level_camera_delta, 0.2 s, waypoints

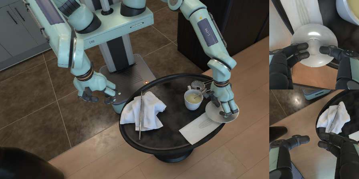R -227 561 398, 0 100 9, 100 0 1, 25, tips 0 -25 159, 15 23 160, -15 23 160. L 309 788 433, 16 97 -19, -28 23 93, 29, tips 0 27 158, 15 -25 160, -15 -25 160. Camera 1486, -13 78 61, 99 16 0

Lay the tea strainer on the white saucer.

R500500500500500500499t500500500i500500500m500500500 L501505499500500500501t500500500i500500500m500500500
